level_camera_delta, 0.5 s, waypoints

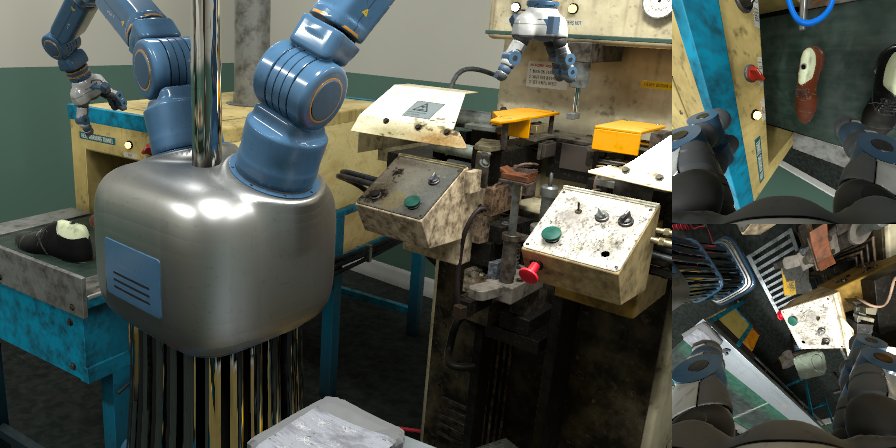R 385 80 1351, 0 100 0, 95 0 32, 115, tips 0 -72 116, 15 70 117, -15 70 117. L -615 277 1856, 31 88 36, -44 47 -77, 96, tips 0 60 116, 15 -59 117, -15 -59 117. Camera 1374, 1 29 96, 100 -4 0

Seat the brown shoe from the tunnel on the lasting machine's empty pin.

R500499500500526500500 L478516511506513500501t500500500i500500500m500500500
